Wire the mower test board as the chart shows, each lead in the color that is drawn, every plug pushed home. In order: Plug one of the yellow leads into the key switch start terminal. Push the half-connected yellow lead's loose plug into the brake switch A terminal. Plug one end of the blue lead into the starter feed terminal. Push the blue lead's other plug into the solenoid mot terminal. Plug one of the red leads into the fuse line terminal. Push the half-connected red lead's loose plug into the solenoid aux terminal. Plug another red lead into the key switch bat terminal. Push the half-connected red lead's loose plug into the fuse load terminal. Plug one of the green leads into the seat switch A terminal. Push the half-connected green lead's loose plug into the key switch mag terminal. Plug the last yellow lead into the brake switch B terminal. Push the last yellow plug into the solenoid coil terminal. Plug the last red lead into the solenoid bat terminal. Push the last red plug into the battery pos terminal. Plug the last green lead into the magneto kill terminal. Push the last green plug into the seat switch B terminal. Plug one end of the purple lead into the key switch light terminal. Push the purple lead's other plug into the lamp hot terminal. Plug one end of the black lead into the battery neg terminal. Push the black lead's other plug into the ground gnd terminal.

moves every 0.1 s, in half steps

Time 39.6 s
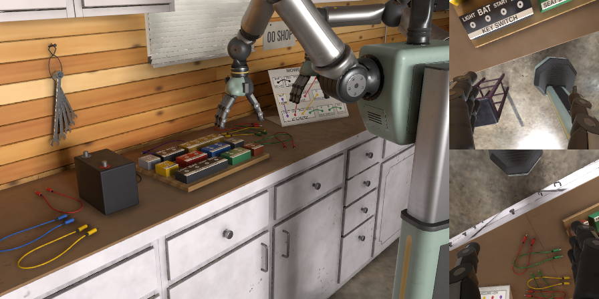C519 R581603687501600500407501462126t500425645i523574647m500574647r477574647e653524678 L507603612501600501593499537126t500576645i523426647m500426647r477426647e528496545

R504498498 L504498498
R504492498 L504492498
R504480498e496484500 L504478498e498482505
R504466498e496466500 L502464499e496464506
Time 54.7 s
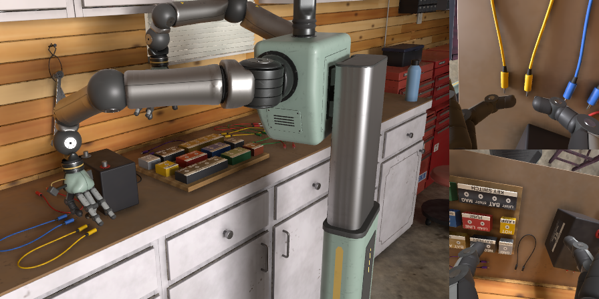C519 R443595615501600500449501414113t500433645i523603629m500564647r477603629e507515652 L390658547509599493419512557020t500520628i523399631m500482630r477399631e430554504

Rt500508500m500489500 L500538500
Rt500506499m500489499 L504532498
Rt500506499m500489499 L502520499t500498500i500498498m500501500r500498498
Rt500506500m500489500 L504512498m500502499
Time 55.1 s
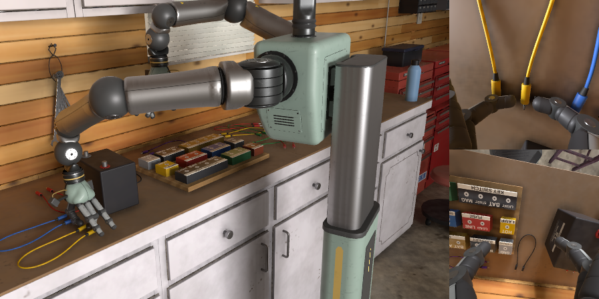C519 R443595615501600500449501414091t500442645i523603629m500551646r477603629e507515652 L389665547509599493419512557020t500520628i523399631m500482630r477399631e430558506

Rt500507500m500489500 L504506500t500496499i500501500m500506498r500501500
Rt500508500m500489500 Lt500498501i500498498m500502501r500498498
Rt500509500m500488500 Lt500496501m500503501
Rt500509499m500488500 Lm500503502
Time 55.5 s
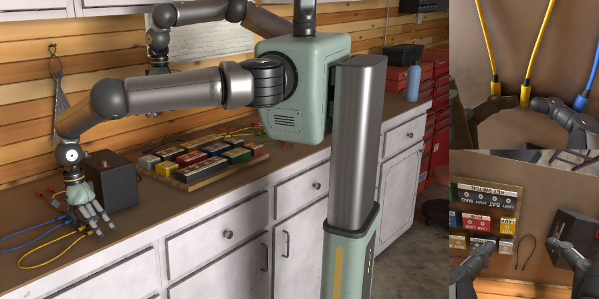C519 R443595615501600500449501414070t500450645i523603629m500538646r477603629e507515652 L389665547509599493419511557014t500517628i523401633m500486630r477401633e430559506

Rt500509500m500488500 Lt500496501m500504501
Rt500509500m500488500 Lt500496500m500504500
Rt500509500m500489500 Lt500496500m500502500
Rt500510500m500495500 Lt500498498i500498498m500504497r500498498
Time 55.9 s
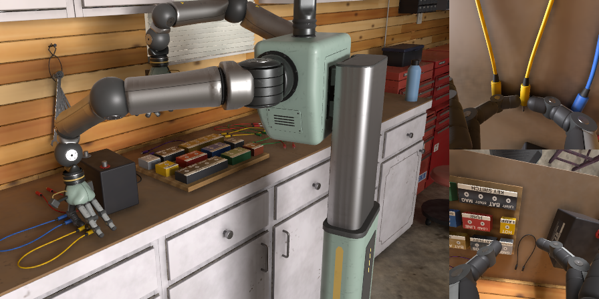C519 R443595615501600500449501414047t500459645i523603629m500524647r477603629e507515652 L389665547509599493419512557007t500513629i523400632m500488630r477400632e430558506

Rt500511500m500496500 Lt500496496i500501501m500510494r500501501
Rt500512500 Lt500493494i500504503m500514491r500504503
Rt500512500 L504500498t500495496i500506504m500510495r500506504
R504496500500494506500t500502499m500497499e507494501 L504494498t500493497i500506504m500511495r500506504
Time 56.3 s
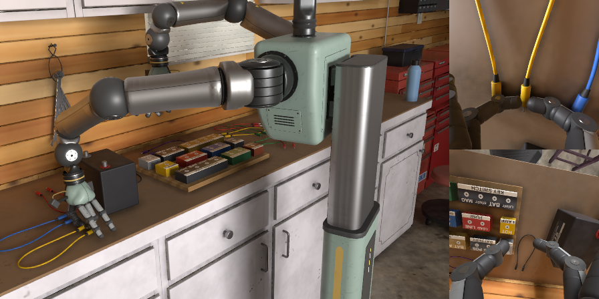C519 R443595615501600500449501414031t500471645i523603629m500520647r477603629e507515652 L389665547510599493419512557005t500513627i523405635m500490629r477405635e430559506

R504494500501486513500t500506498i500497503m500489497r500497503e522480511 L504482498500498500500t500493497i500507505m500512494r500507505
R507488501501476519500t500503500i500500501m500501500r500500501e536466524 L508464499502496499500t500492496i500507504m500513493r500507504e501480491
R512486502502466527500t500504500m500503501e544466538 L514448503506492500500t500491496i500507504m500514492r500507504
R515484500504458535500t500503501i500501499r500501499e549478551 L529438501513482495500i500507504r500507504
